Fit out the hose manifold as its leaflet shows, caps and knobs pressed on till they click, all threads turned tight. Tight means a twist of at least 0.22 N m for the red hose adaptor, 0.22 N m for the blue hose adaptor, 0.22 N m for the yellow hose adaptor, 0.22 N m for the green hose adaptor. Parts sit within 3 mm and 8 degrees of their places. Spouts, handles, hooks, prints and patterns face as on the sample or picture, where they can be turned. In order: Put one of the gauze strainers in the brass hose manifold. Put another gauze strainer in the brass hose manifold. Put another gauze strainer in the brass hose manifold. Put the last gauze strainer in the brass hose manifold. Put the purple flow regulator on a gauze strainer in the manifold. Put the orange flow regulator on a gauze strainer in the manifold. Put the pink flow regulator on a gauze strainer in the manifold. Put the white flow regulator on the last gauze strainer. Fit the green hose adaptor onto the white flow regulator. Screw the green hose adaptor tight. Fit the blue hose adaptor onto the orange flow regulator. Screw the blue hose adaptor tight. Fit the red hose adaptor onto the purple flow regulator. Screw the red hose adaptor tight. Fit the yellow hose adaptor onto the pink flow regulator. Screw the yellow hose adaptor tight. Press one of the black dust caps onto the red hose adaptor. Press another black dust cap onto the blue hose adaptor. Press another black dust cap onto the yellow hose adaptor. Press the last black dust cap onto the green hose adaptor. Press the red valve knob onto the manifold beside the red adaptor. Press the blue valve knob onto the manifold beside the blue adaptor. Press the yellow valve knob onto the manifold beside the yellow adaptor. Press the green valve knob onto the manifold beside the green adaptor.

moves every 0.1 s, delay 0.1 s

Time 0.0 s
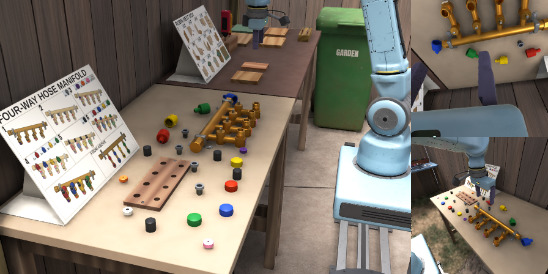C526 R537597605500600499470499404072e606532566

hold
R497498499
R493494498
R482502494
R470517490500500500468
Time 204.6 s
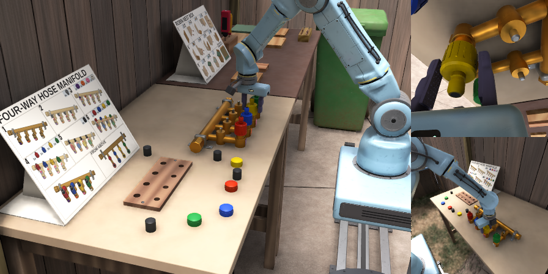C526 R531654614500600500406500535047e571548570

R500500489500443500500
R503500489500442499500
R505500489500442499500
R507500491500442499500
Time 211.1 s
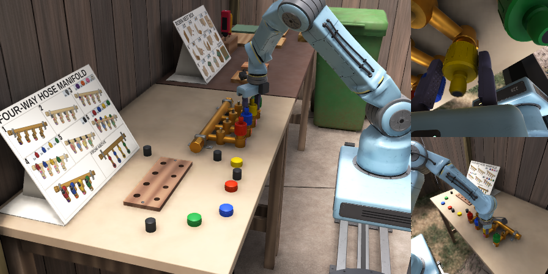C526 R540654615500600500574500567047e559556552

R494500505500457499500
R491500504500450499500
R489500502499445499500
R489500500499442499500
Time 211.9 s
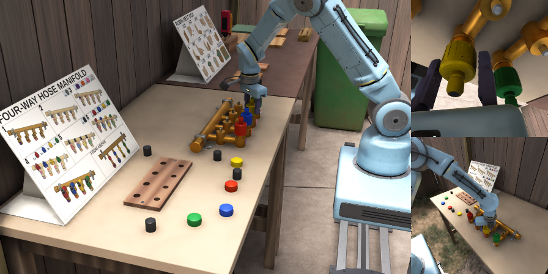C526 R533654617500600500439500579047e569550567

R495501489500442500500
R497500488500441500500
R500500489500443499500
R503500489500442499500
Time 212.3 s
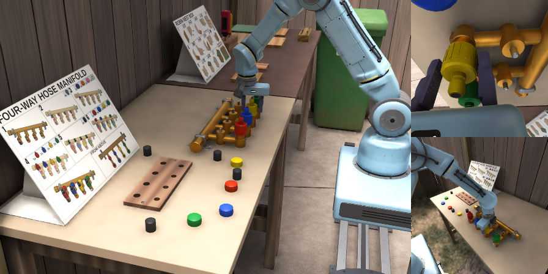C526 R531654612500600500400500503047e574547572

R505500489500442500500
R507500491500442500500
R508500492500442499500
R509500495500442499500
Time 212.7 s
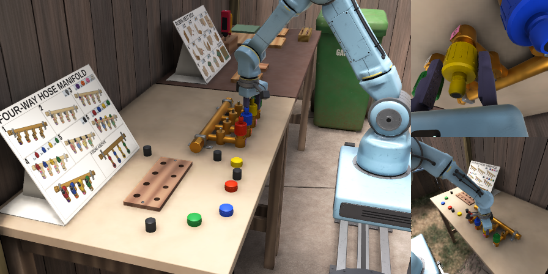C526 R532654608500600500426500432047e580545577

R511500497500442500500
R512500500500442500500
R512500502500441500500
R510500504500442500500
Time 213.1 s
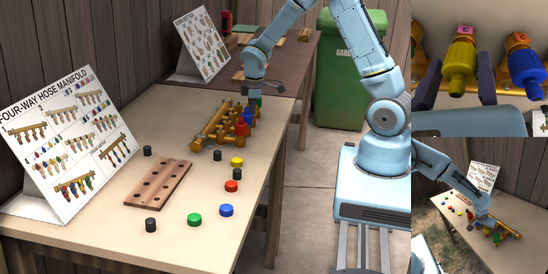C526 R537654607500600500516500401047e587543583

R509500506500444500500
R507500508500444500500
R505500510500445500500
R503500510500446500500
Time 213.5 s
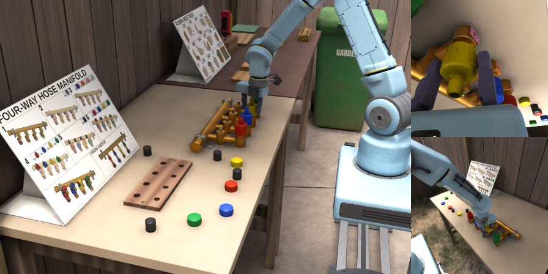C526 R541654609500600500586500449047e593543591

R501500511500444500500
R499500511500445500500
R497500510500449500500
R496500507500456500500
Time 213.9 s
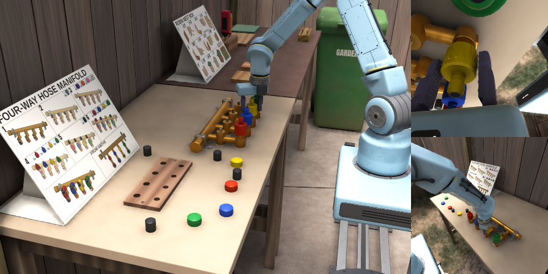C526 R542654614500600500596500529047e598546599

R495500503500468500500
R495501501500479501482
R497501500
R499500499500498500500
